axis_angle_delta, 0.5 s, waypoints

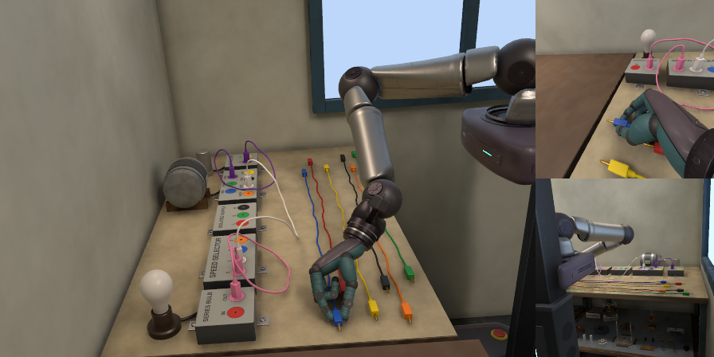R 499 300 14, 1 69 -72, 100 -1 0, 1, tips 16 35 124, 16 59 125, 7 44 69, -10 41 61, -21 39 56. Base. Camera 600 985 580, 0 -92 -40, -100 3 -8

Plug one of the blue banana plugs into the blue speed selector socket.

position: 1.5 -2.5 5.4; rotation: -0.98 -0.10 0.15 14.9; gripper: 0.0; thumb: 0.0 1.3 -0.4; index: 0.2 -1.3 -0.4; middle: 0.0 0.0 -0.6; ring: 0.0 0.0 -0.3; little: 0.0 0.1 -0.4
base: -0.1 0.0 0.0
